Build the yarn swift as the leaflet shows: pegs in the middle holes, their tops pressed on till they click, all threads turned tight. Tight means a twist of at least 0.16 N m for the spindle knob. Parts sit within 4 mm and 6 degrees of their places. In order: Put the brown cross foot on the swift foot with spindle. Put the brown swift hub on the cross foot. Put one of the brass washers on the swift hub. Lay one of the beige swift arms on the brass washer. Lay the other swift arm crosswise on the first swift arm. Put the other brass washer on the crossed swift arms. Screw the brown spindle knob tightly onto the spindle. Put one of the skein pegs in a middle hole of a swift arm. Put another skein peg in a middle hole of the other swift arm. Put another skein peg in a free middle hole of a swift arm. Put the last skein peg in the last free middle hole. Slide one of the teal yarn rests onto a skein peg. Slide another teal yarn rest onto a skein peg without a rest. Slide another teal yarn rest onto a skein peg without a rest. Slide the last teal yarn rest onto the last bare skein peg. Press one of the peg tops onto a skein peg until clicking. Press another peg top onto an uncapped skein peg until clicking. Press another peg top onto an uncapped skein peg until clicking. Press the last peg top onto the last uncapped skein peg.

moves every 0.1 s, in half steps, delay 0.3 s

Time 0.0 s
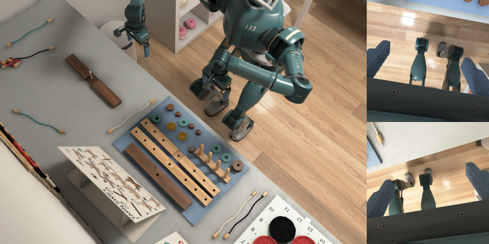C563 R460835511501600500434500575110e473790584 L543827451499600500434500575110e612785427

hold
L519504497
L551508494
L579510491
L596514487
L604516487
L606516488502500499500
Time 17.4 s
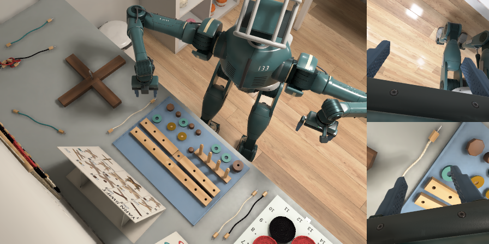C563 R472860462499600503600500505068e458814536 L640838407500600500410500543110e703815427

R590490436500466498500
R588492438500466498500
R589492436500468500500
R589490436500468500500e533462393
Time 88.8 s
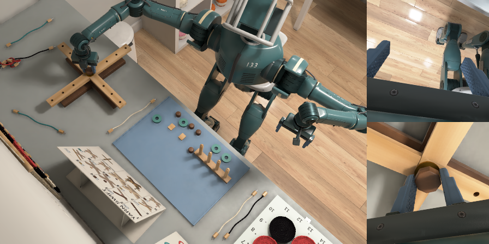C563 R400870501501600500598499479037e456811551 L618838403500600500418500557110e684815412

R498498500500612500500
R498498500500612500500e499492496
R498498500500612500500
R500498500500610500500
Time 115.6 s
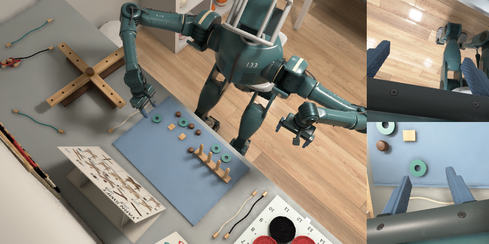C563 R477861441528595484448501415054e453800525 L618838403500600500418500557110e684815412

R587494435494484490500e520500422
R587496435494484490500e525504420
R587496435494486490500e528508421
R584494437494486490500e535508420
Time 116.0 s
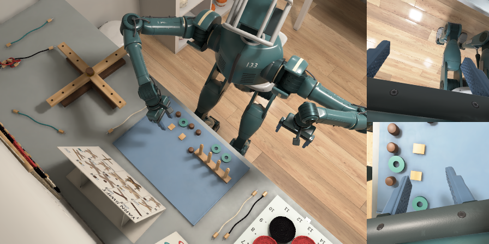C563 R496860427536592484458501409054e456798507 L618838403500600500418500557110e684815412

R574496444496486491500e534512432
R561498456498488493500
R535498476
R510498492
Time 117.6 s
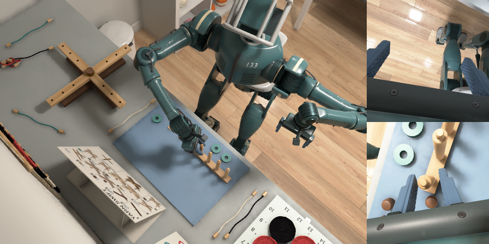C563 R532875404549587488474501403034e470809475 L618838403500600500418500557110e684815412

R500500500500500498474
hold
R500500500500500500500
hold
hold
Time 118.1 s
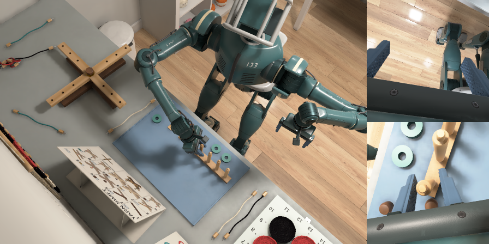C563 R533876404549586487474501403030e471810474 L618838403500600500418500557110e684815412

hold
R497482503
R492452506
R475438518500508500500
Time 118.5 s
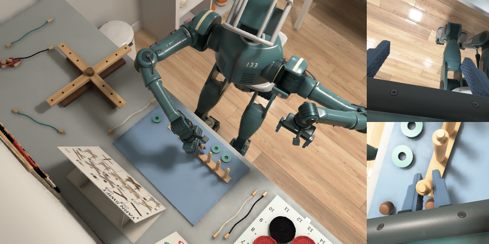C563 R533876404549586487474501403015e471810474 L618838403500600500418500557110e684815412

R447444540502518500500
R426460556500526500500
R416474561500528500500
R416482563500528500500
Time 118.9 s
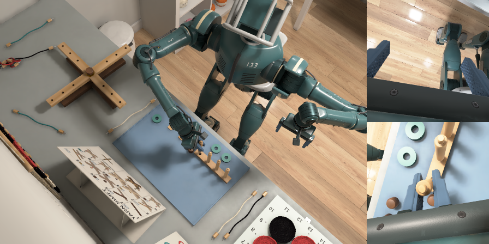C563 R531868405549586486472501404015e468805478 L618838403500600500418500557110e684815412

R413488565500528500500
R413488565502528500500
R415488565502528500500
R413488565502530500500
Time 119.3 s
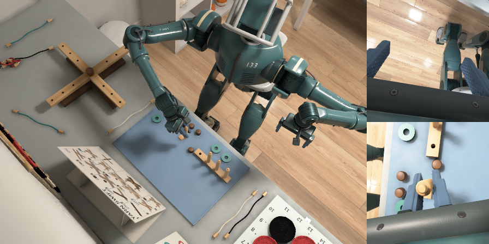C563 R513861418545586476453500412015e458800499 L618838403500600500418500557110e684815412

R413488565500530500500e495510602
R411488564500528500500e502514599
R413488565502528500500e506520597
R413488565502528500500e512526592
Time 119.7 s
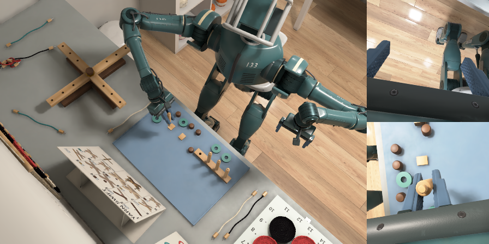C563 R495859432538586467434500424015e453801522 L618838403500600500418500557110e684815412

R413488565500528500500
R413488565500528500500
R411486564502530500500
R411486566502530500500
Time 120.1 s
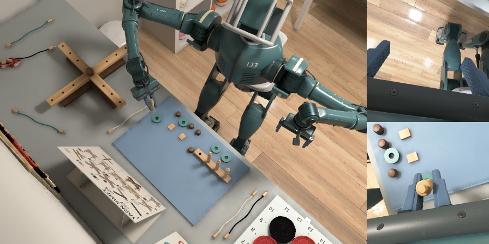C563 R474855448529586459418500442015e455807549 L618838403500600500418500557110e684815412

R411488566502528500500
R409488566500528500500
R411488564500530500500
R411486564501530502500
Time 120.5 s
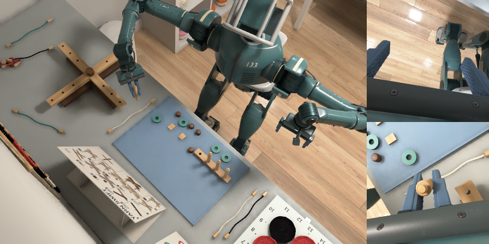C563 R457853461521586454409501459015e459813560 L618838403500600500418500557110e684815412

R413486565501528502500
R413488567500528500500e514520516
R413488567500528500500e510518511
R411488566502528500500
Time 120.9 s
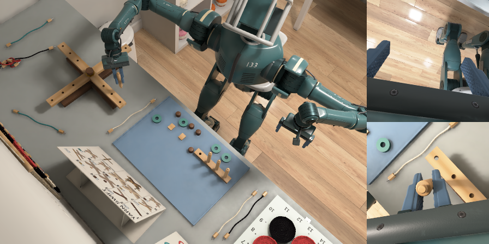C563 R438850475510586451402500480015e464819568 L618838403500600500418500557110e684815412

R411488568502530500500
R413488567502530500500
R411486566500530502500
R413488567500528502500
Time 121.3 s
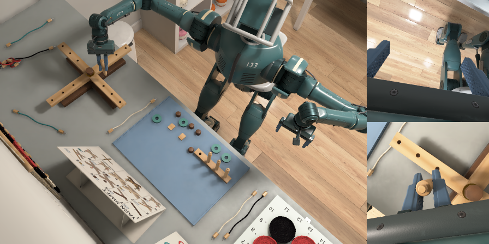C563 R418847490500586450400501501015e467822571 L618837403500600500418500557110e684815412

R412490569502530500500
R413494567502530500500
R411498566501530502500
R413512567501528502500
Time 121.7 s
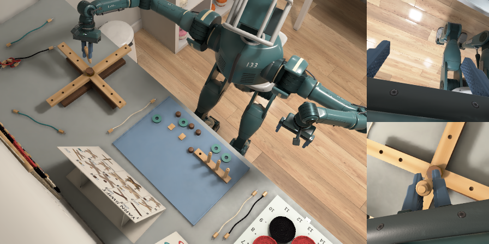C563 R399844505489586451403501523015e466820571 L618838403500600500418500557110e684815412

R416528563500528500500
R432546549500528500500
R457560530501524502500
R480552515501516502500
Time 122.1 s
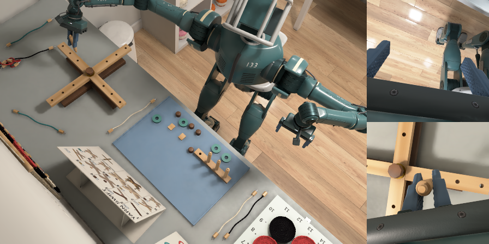C563 R381845520479587455410501544015e462816565 L618838403500600500418500557110e684815412

R493526504
R499506498500502500500
R500500498
hold
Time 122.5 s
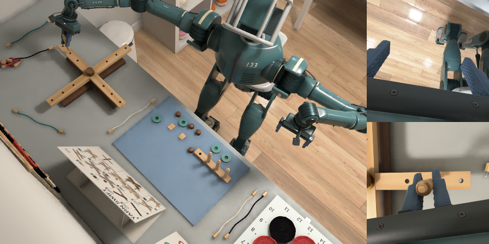C563 R370856528471587459419500559015e460815562 L618838403500600500418500557110e684815412

R500506500
R500516498
R500522498
R500522500
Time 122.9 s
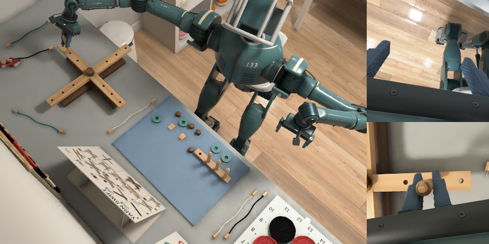C563 R370856528471587460419500559015e460815562 L618838403500600500418500557110e684815412

R500522500
R500522500
R500518500500500500500
R500510500
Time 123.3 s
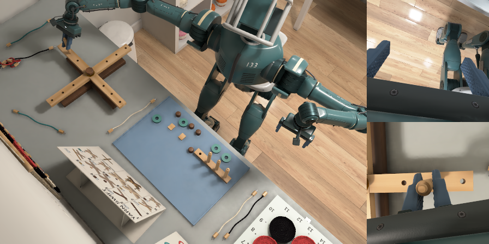C563 R370860528471587460419500559015e461816562 L618838403500600500418500557110e684815412

hold
R500500500
hold
R500500500500500500519
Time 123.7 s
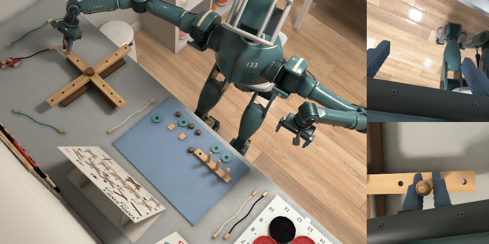C563 R370864528471587460419500559015e461817562 L618838403500600500418500557110e684815412

hold
hold
hold
hold
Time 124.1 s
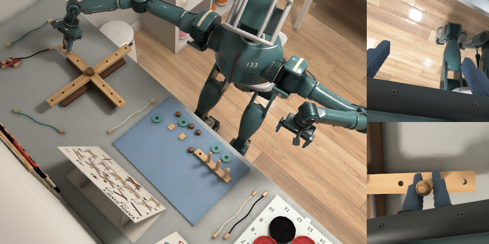C563 R370864528471587460419500559019e461817562 L618838403500600500418500557110e684815412

hold
R505484505
R516458517
R530432522
